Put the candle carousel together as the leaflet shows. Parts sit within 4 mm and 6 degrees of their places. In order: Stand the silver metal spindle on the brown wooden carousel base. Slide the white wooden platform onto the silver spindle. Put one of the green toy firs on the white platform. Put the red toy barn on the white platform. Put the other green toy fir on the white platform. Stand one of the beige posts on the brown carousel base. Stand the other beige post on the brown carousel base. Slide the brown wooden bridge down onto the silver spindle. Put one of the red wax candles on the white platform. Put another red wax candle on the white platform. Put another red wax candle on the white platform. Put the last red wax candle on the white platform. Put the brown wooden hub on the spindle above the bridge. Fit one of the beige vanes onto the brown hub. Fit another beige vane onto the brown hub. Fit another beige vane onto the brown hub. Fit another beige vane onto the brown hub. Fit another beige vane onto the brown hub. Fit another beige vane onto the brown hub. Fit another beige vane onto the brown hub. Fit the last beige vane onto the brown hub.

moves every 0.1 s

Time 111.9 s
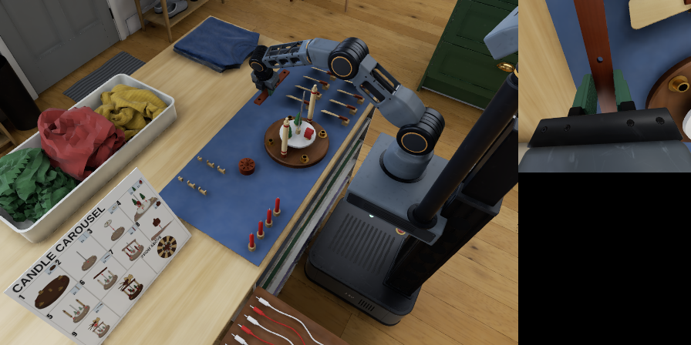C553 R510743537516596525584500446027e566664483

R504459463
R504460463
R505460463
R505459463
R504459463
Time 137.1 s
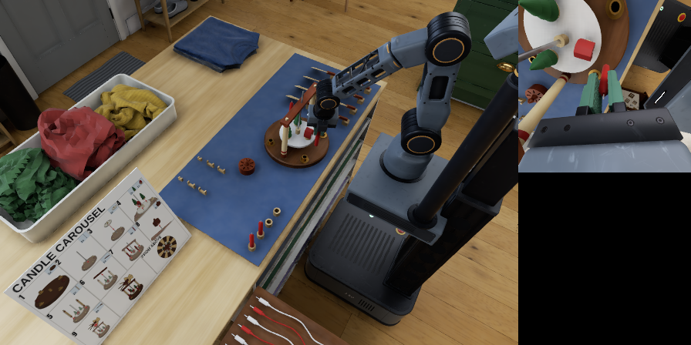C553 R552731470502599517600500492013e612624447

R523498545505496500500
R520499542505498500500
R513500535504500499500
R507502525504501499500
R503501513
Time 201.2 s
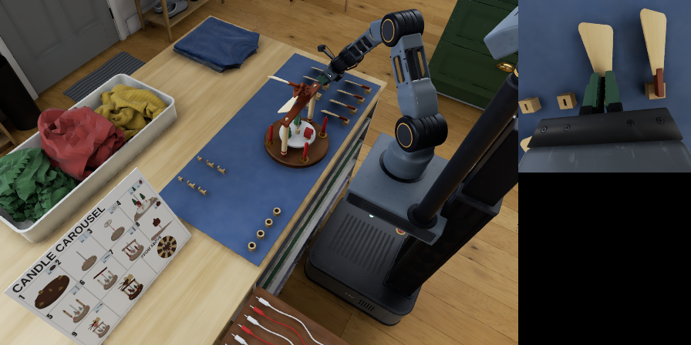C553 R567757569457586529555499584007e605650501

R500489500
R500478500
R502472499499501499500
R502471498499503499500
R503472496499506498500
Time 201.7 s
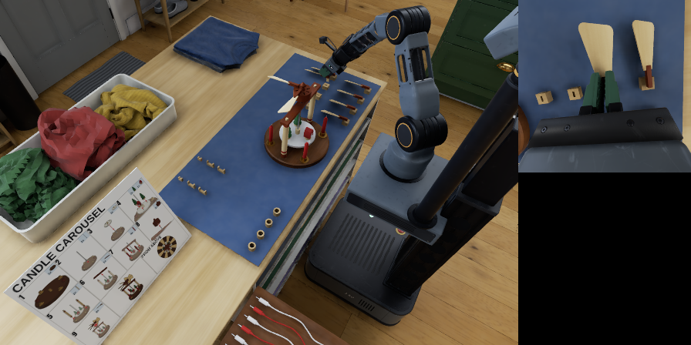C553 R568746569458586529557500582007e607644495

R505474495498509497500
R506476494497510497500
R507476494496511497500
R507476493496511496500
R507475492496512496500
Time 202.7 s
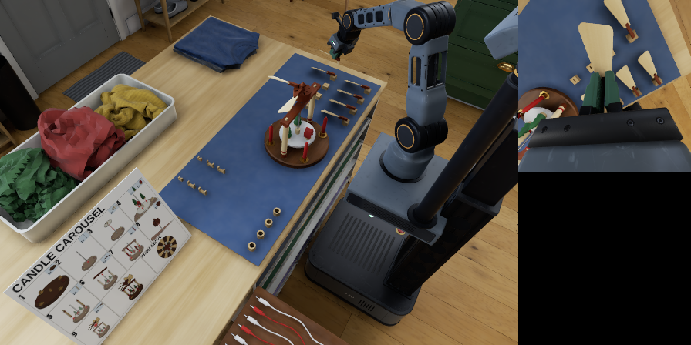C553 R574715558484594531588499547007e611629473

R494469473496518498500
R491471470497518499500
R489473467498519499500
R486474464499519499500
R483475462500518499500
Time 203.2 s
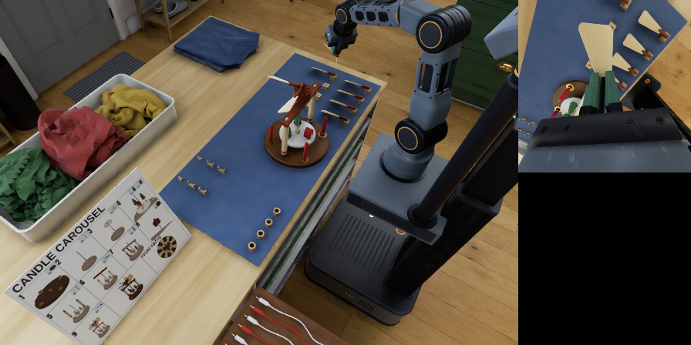C553 R570701543497595531598498518007e614625458

R481478461500518499500
R480480460501519500500
R479483460501518500500
R477485459501518499500
R475489459502518499500
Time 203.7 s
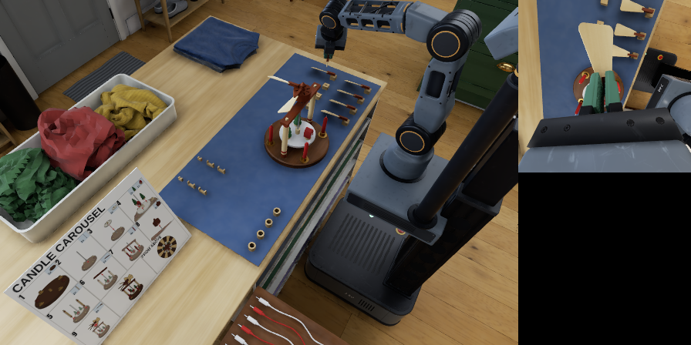C553 R558688519511594533598496479007e616624450

R473493459502519499500
R472496459503518499500
R472500462503517499500
R478503469502513499500
R483504478502509499500
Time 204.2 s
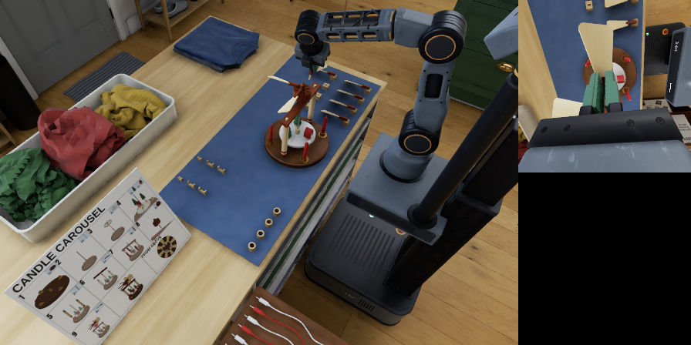C553 R544686499524591534586496449007e609625450

R491502489501505500500
R497501496
hold
hold
hold
hold
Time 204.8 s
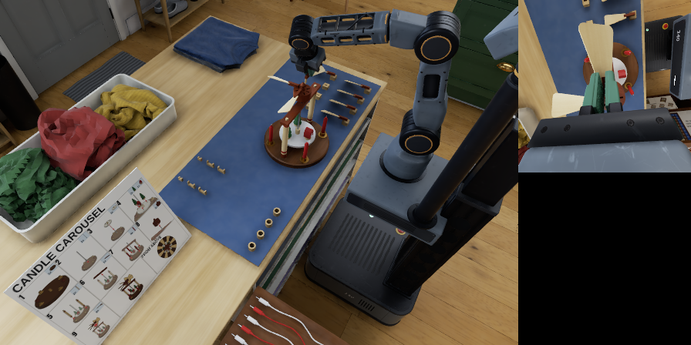C553 R542687496525591533584497445007e607625450

R500504500499500500500
R500508500499501500500
R501508500
R501506500
R501504502
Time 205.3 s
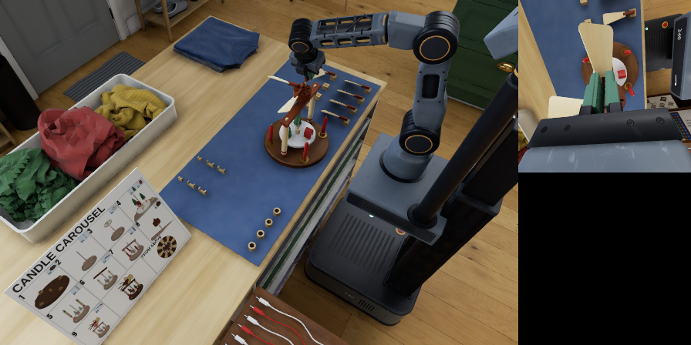C553 R542689496526591532583496445007e606625450

R501502503501500499500
R501500501505500496500
R499499498509500494500
R497499496511500493500
R497499497511499493500
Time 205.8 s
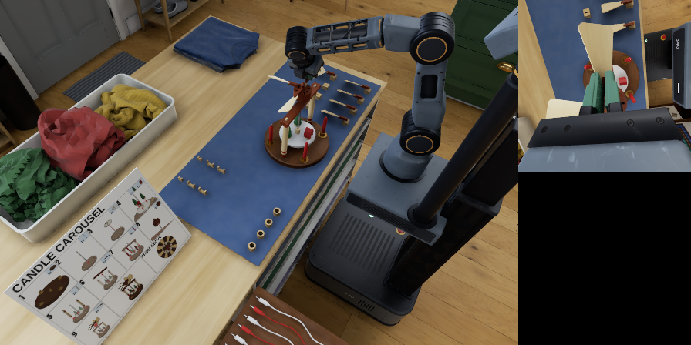C553 R542690496533584543583496444007e604626450

R499500498507499495500
R500500499
hold
hold
R500504500500500502500
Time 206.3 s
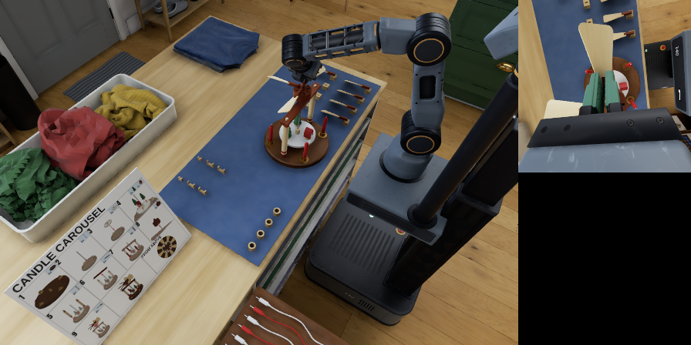C553 R542690495536580548583496445007e602626450

R501508500
R501508500499499502500
R500507500499499503500
R500504500
hold
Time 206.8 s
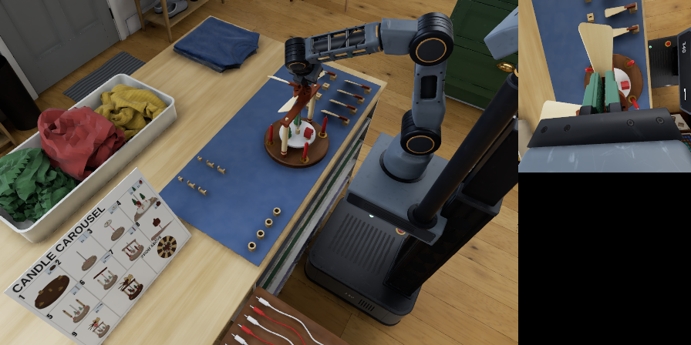C553 R542693495532582548584499446007e603626450

hold
R500501500500500500510
R500501500500500500506
hold
R500500500
hold
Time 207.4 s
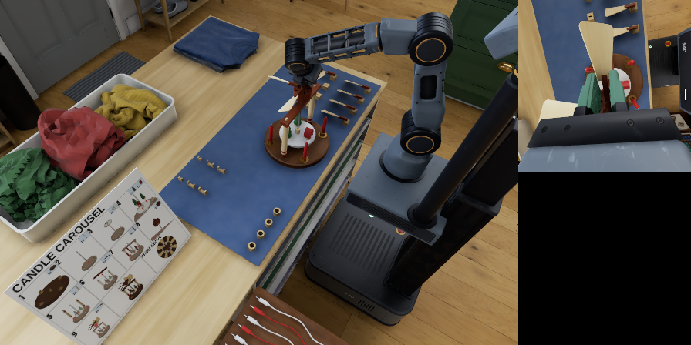C553 R542694495532582548584499446013e603626450

hold
hold
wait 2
R500490500
R500479501
R505475505499498500500
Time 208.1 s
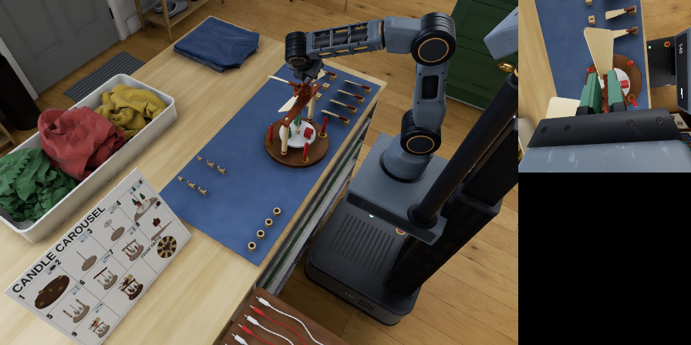C553 R542688495532582548584499446013e604625449

R510478512497495500500
R520491524494491501500
R528505533492487501500
R531512536491485501500
R530513536491484500500
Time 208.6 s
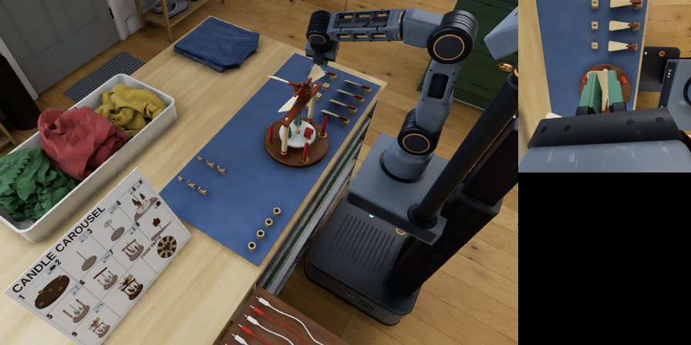C553 R553687509522588542593495463013e615624448

R527513535492484500500
R524513534492484500500
R520512533493484501500
R517512533494484501500
R514511532495484501500
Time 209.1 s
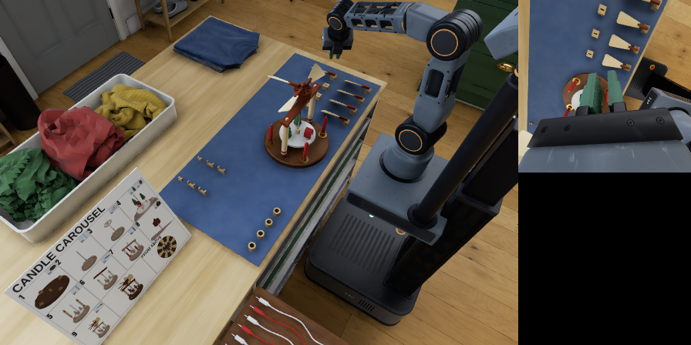C553 R567694529508594533600493497013e617624451

R511511531495483501500
R509512531496483502500
R508514532497483502500
R508518532499482502500
R509523532501482502500
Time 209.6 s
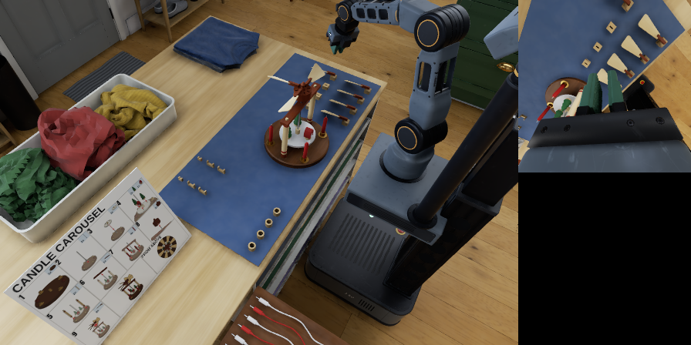C553 R572702546494596527595498530013e613626461

R510527531502482503500
R510529530503483503500
R510529528504484503500
R510529525505485503500
R509527523505486503500
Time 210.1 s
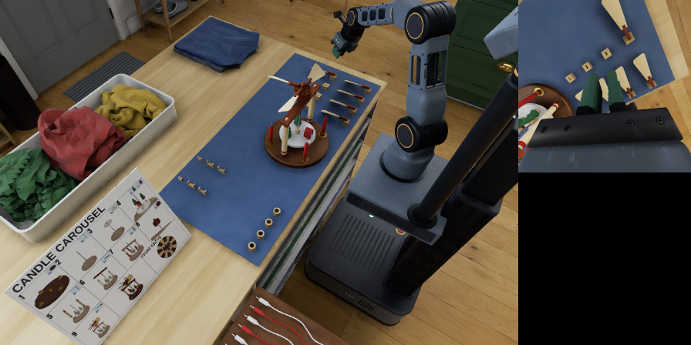C553 R577718562480593529582500557013e612631476

R508526521504487503500
R507526520504488504500
R507525519504489504500
R508524518504489503500
R508525518504489504500
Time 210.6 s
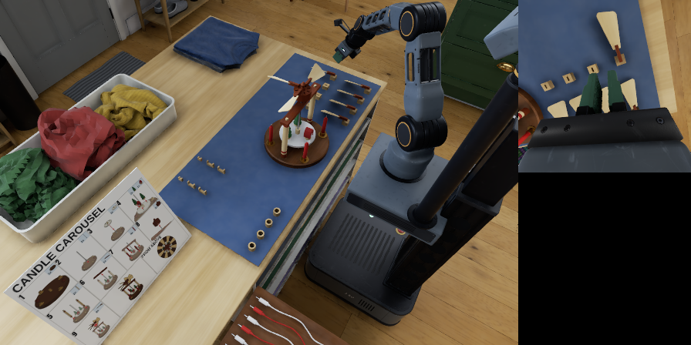C553 R582732573467590530567501574013e613638489

R507525517504489504500
R507524516504489504500
R506519513503492504500
R504514510502494503500
R502507505
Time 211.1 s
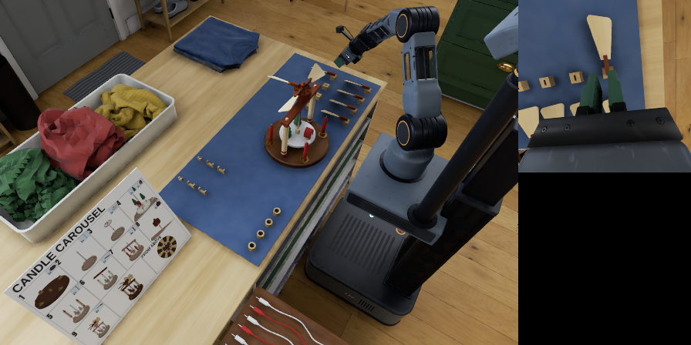C553 R585742580456585528555501583013e615647500

R501502501501499500500
hold
hold
R496507503500500500507
R492514505
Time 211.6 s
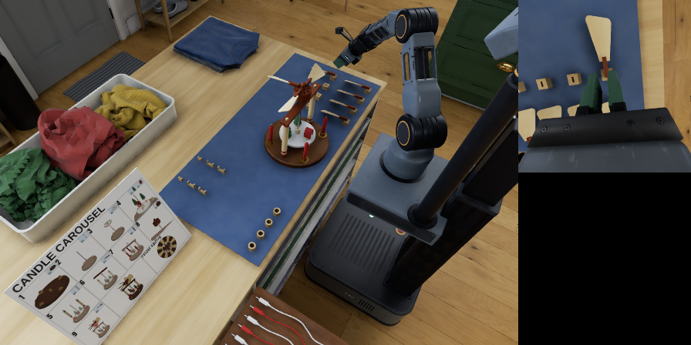C553 R584744581456585529555500584013e615648501

R490519506
R489520507
R490518506
R492516505
R494513504
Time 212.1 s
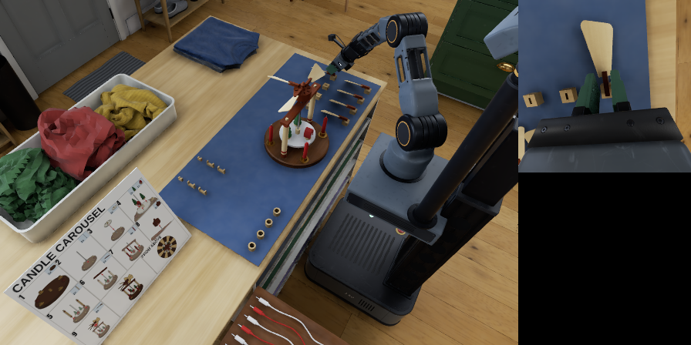C553 R579755584456585528554500584020e612656507

R495509503
R497505501
hold
hold
R500500500500500499480
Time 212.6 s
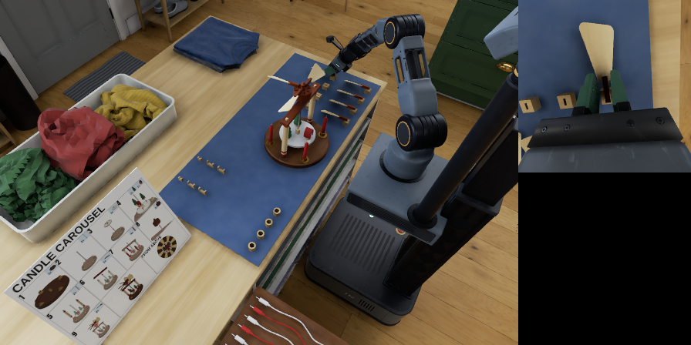C553 R578757585456585528554500584020e611658508

hold
hold
hold
hold
hold
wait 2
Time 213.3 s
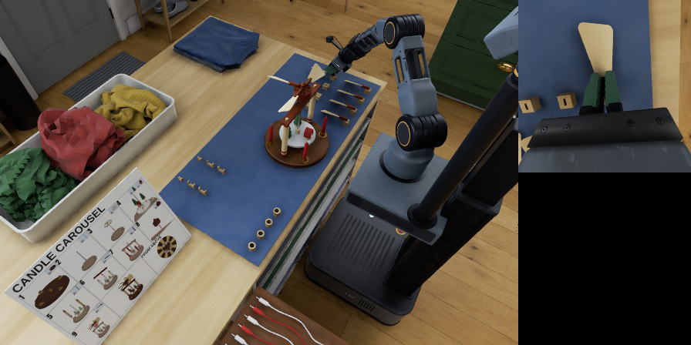C553 R578757585457586528554500584007e611658508

R500489500
R500478500
R498471496
R495469490500498500500
R489467480501496499500
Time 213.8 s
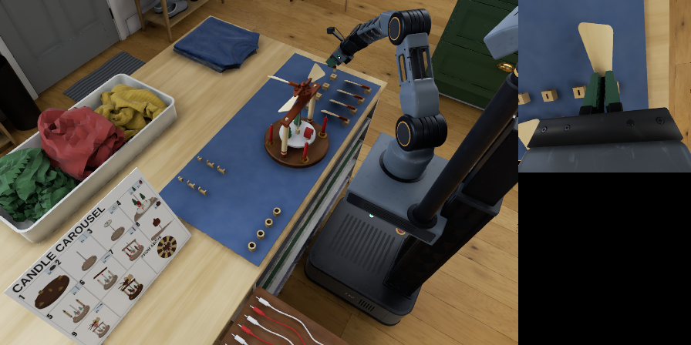C553 R576743582456585528553499585007e611651503

R484466470502494497500
R480466465503493497500
R480467464503493497500
R480467463503493497500
R479467463503493498500
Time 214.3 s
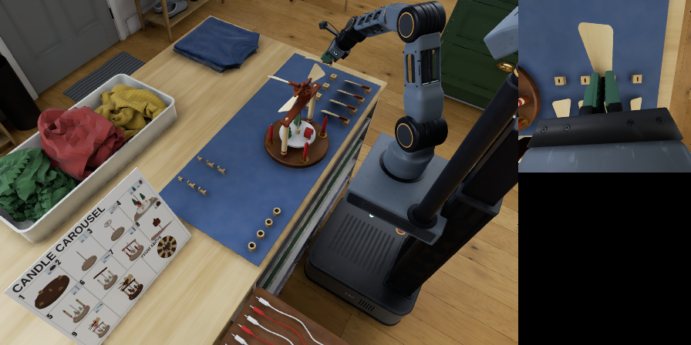C553 R567726564458586528543491590007e610635484

R479467463502492498500
R479468463502492498500
R478468463502492498500
R476468463502491498500
R475469463501490499500
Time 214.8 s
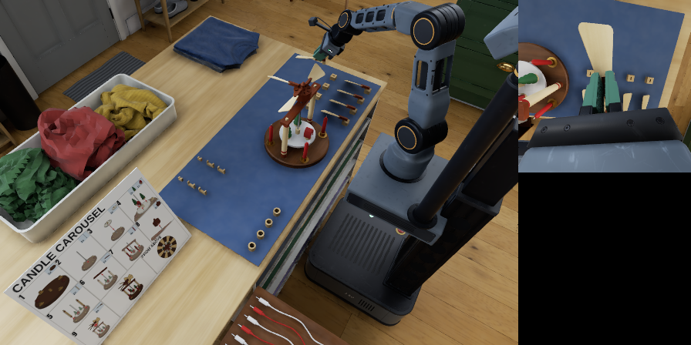C553 R555708544457586526528485595007e612627465

R474470462500490499500
R473471462499489499500
R472471462499488500500
R470472463498487500500
R470473463497487499500
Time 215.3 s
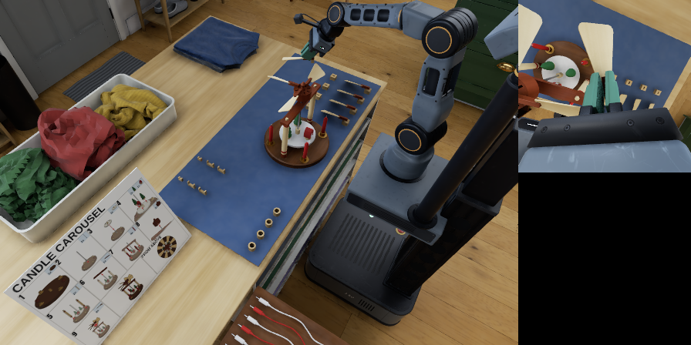C553 R538691521454587514505486599007e615624454

R469475461496487499500
R470477459496487499500
R472483457495487498500
R476489454494488496500
R483499452494491494500
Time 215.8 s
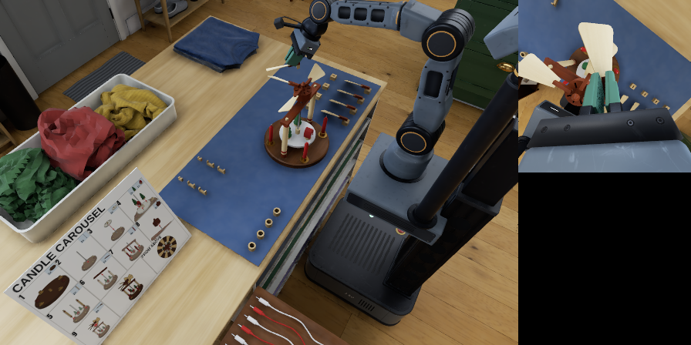C553 R524682498457590497482495598007e613624451

R491508453494494493500
R498513463495498494500
R502513476496500496500
R502508489498500498500
hold
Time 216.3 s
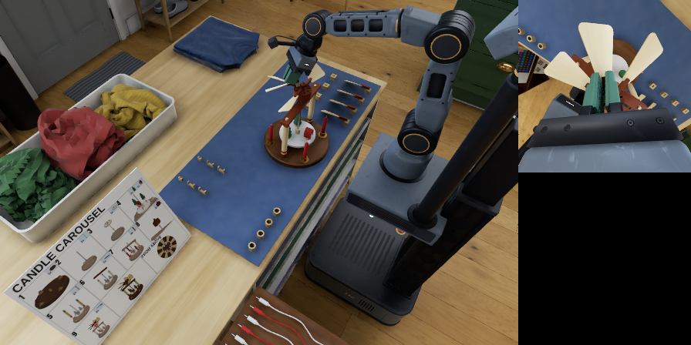C553 R523687484465593490479503598007e614624449

hold
R500500500
hold
R500504500
R500508500500501500500
R500509500
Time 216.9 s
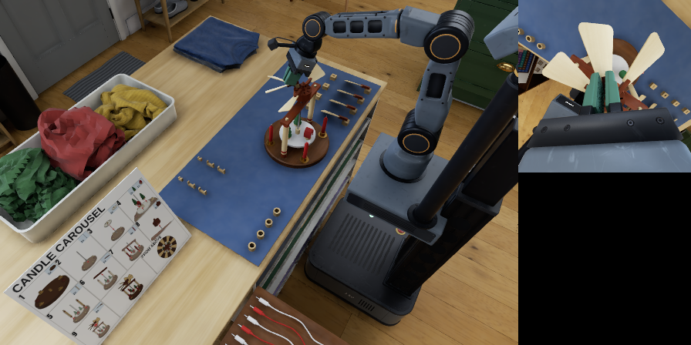C553 R523689484465593490480503598007e613624449

R500507499
R499503499
R498501499500500501500
R499500500499500506500
R502500501497500511500
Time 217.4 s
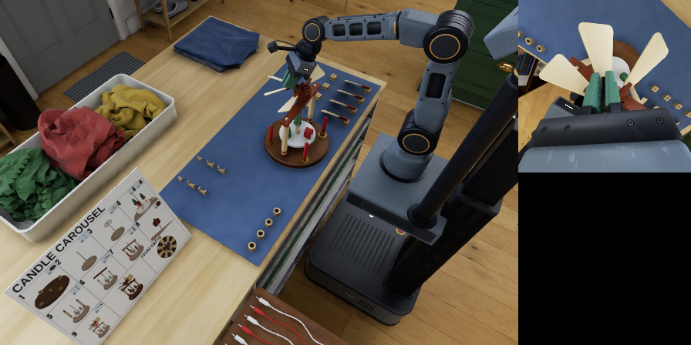C553 R523691483463592490480503598007e614624449

R504499501497500513500
R504499501498501512500
R503499501499501507500
hold
hold
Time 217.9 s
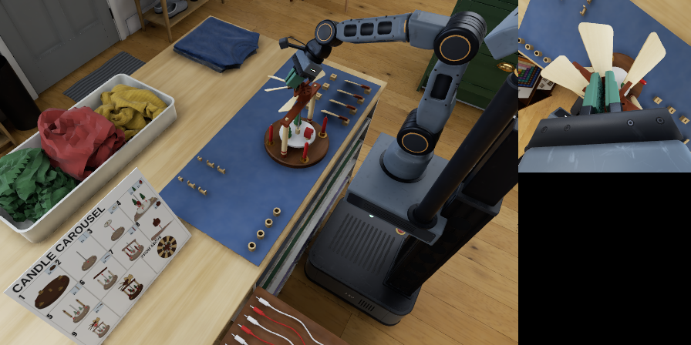C553 R524691484447584487481503598007e619623447

hold
hold
R500503500500499501500
R501506499501499503500
R501507499
R501506500501500502500
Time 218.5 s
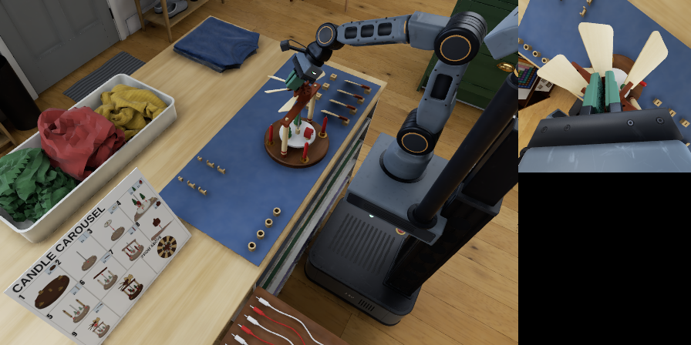C553 R525693484445582487480501598007e619623447

R501504500
hold
hold
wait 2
R500501500500500500510
R500501500500500500506
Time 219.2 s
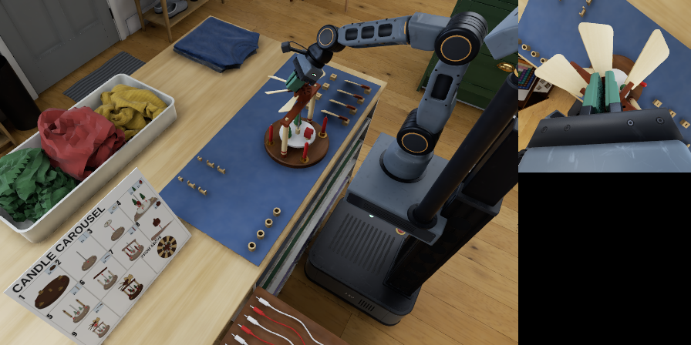C553 R525694484444582488480500598007e619623446

hold
hold
hold
hold
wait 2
R499489500
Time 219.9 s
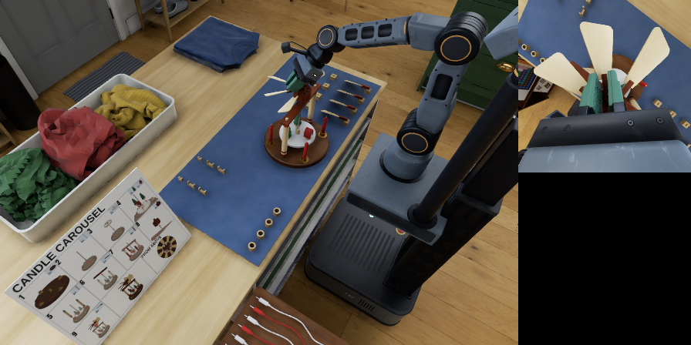C553 R525694483444582488480500598013e619623446

R500479501
R507475504500499498500
R514478508501498496500
R527490516502496492500
R539503523502495489500
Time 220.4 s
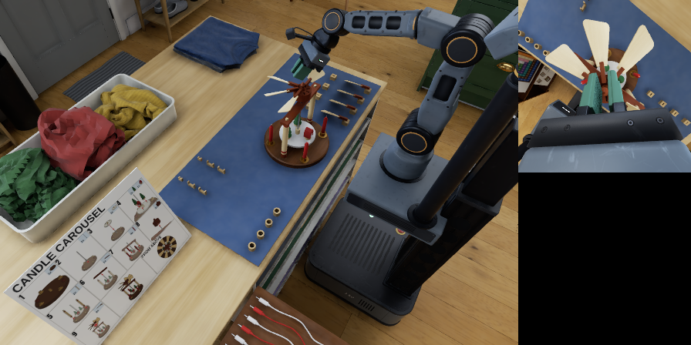C553 R531684487450586487476500597013e623623444

R545511527502495488500
R545514527503495488500
R544516527503497490500
R543519528501501493500
R541521530500504497500
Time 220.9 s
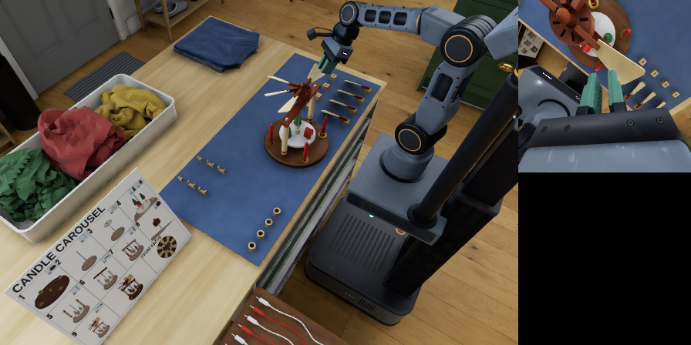C553 R556691502467593488471502596013e623623444

R538522530500506499500
R536523530499509502500
R535525530499511504500
R534526531499512506500
R533527531499514507500
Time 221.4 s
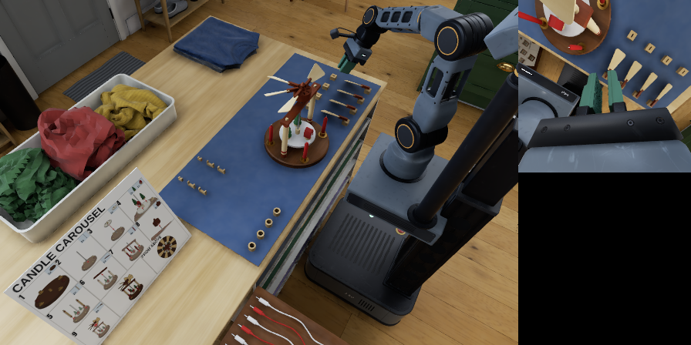C553 R575704518459591492488503599013e621623450

R533527531500515507500
R532528531500515507500
R532529531501515506500
R533529531501515505500
R534530531501516503500
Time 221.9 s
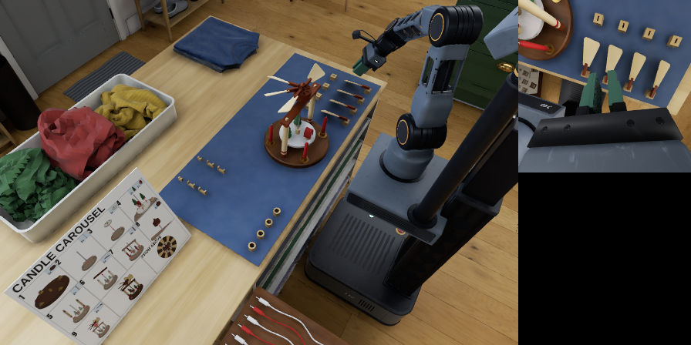C553 R593719535448585505515504599013e622626465

R533530531502516502500
R533531530502516501500
R534532529502516499500
R532531528501516498500
R530530526501515498500
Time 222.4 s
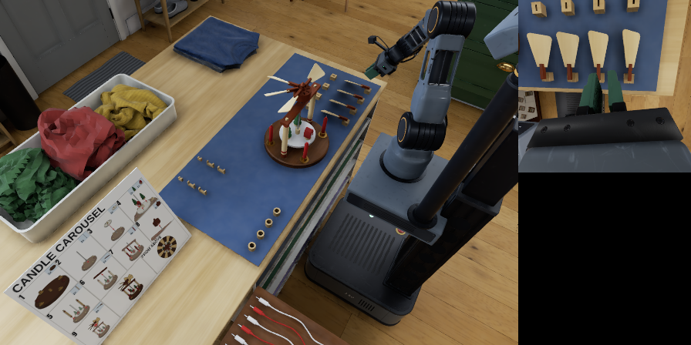C553 R609733549450584520541502591013e628633481

R525524521501512498500
R518517514500508498500
R509509507500505498500
hold
hold
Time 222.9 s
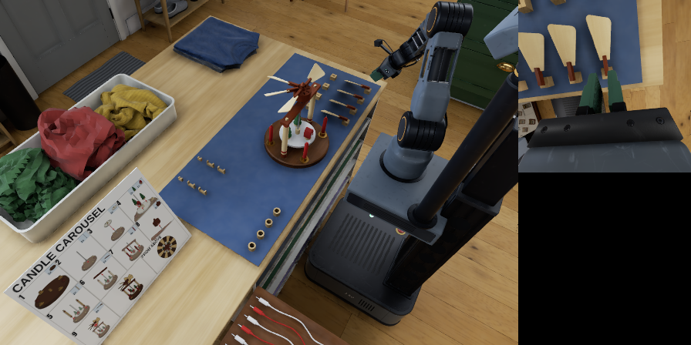C553 R619743557456585528555501584013e631637488

hold
R496507503500500500507
R492515505
R490519507
R490520507500500499500
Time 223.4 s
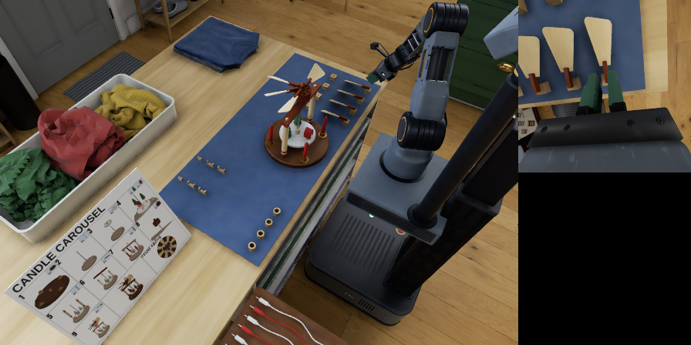C553 R616748559456585528555501584016e630640492

R490518506
R491515505
R494512504
R496510503
R498505502
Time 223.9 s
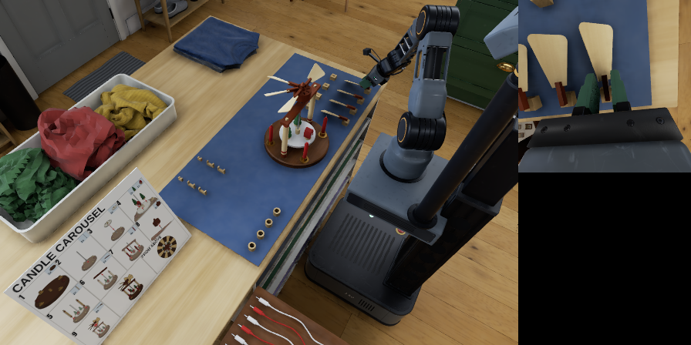C553 R612756562457586528555500584020e629645498

R499501500
hold
hold
R500500500500500500480
hold
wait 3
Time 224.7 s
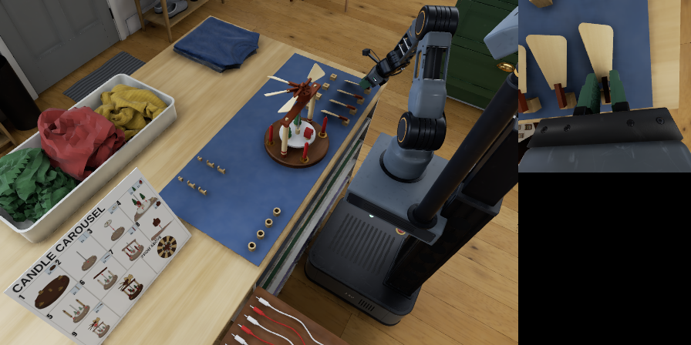C553 R612756562457586528555500584013e628645499

hold
hold
hold
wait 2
R500489500
R499478500
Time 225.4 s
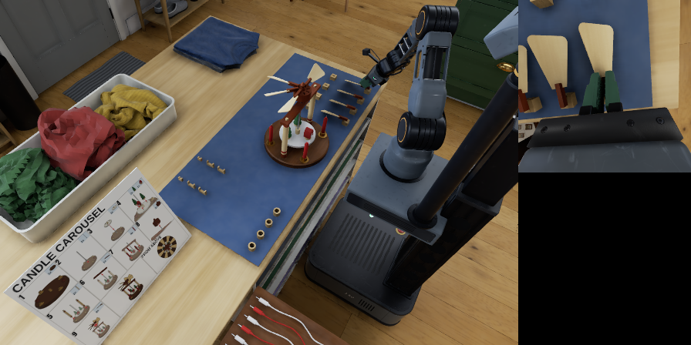C553 R612755562457586528555500584007e628644497

R496471498
R491469496499500498500
R482467492497500497500
R474466488495500496500
R469467485494500495500
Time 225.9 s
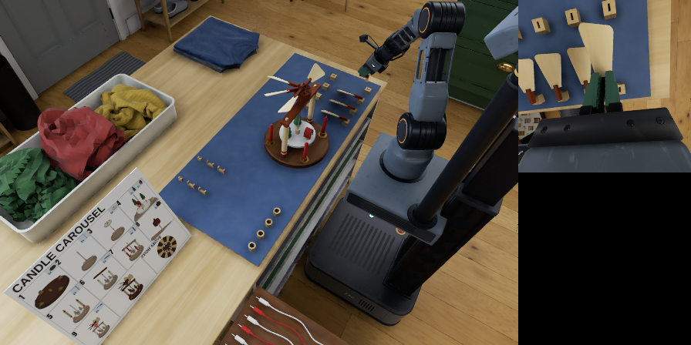C553 R606739560460588526555501583007e623635485

R468468485494500495500
R467467485494501495500
R467466484495502495500
R467466482495504495500
R468467482495506494500
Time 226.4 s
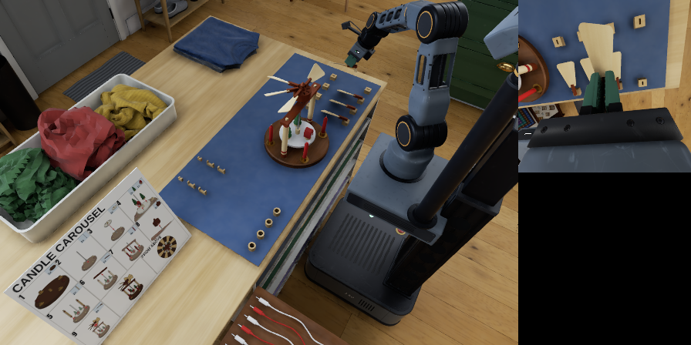C553 R586719550471594517558503581007e617628471

R468467481495507494500
R469468480496509495500
R469468479496511494500
R469469478496512494500
R470469478497513494500
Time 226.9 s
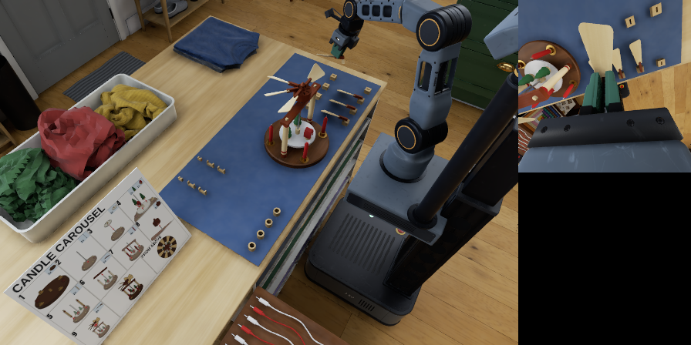C553 R569701539486598514572501570007e614625461

R470469476497514494500
R468471473497516495500
R467474470498516496500
R466479466501516498500
R466485463503515500500
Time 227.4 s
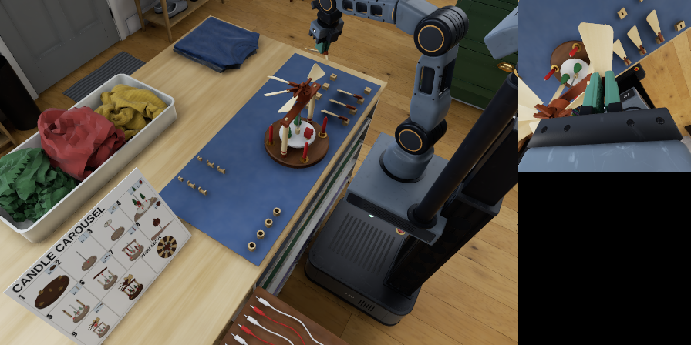C553 R553687525498599513587495549007e611625456

R468492462506514502500
R469498461509513504500
R472504462510510505500
R476508466511508505500
R483508474509506504500
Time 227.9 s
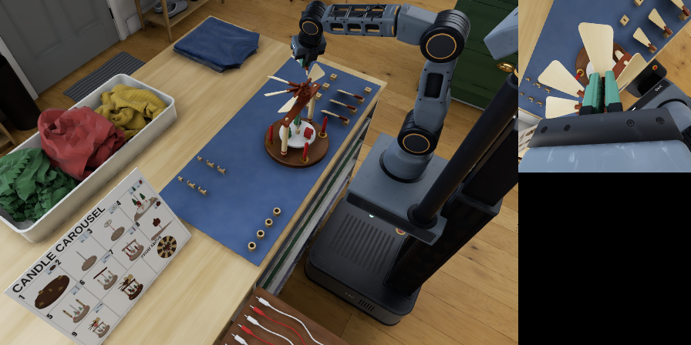C553 R536686503498595531597494525007e611624450

R489506482506504503500
R495503492503502502500
R498501498
R500500500
hold
hold
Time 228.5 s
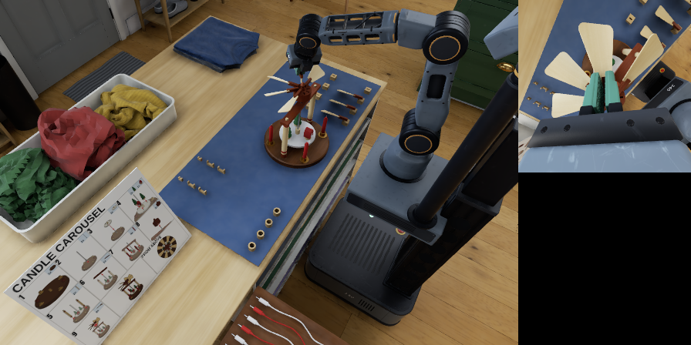C553 R533687498496593537598496521007e612624449

R500504500
R500508500501501500500
R501509500
R501506500500500500500
R500504502
